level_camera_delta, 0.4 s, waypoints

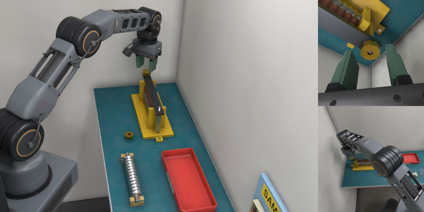R -2 746 1244, 0 100 0, -85 0 53, 44. Camera 898, 4 60 80, 100 -6 0

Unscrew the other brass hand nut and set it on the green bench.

R502526501500520500500
